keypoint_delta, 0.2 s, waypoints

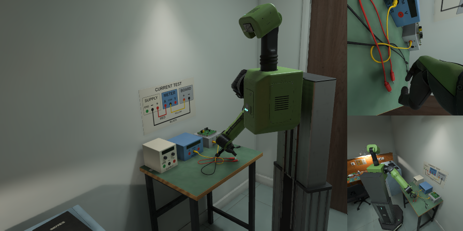R 318 740 1507, 64 73 22, -26 -6 96, 7, tips 17 31 106, 18 64 108, 6 43 74, -10 40 66. Base. Camera 801, -2 29 96, 100 8 0

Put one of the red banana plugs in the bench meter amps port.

R500516504502501489500502497t500500500i500500499m500500500r500501499 B500500500
